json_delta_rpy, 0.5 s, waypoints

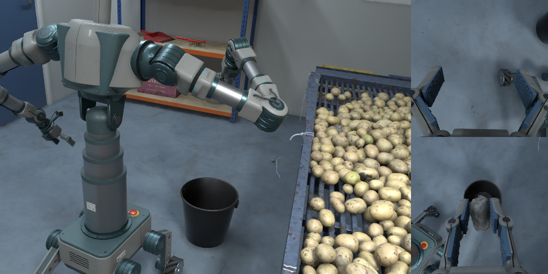R 467 -267 918, 52 36 -78, 56 -83 -1, 29. L 272 455 507, 55 -18 -82, -3 -98 19, 96. Base. Camera -922 -781 1363, 83 35 -43, 42 -90 7

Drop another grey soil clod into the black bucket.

{"right": {"position": {"x": 40.0, "y": 24.1, "z": -174.9}, "rotation": {"roll": -0.8, "pitch": 0.9, "yaw": -1.1}, "grip": 0.00}, "left": {"position": {"x": -0.1, "y": 0.7, "z": -0.5}, "rotation": {"roll": -0.1, "pitch": 0.0, "yaw": 0.0}}, "base": {"forward": 0.1, "left": 0.3, "turn_left": 0.0}}
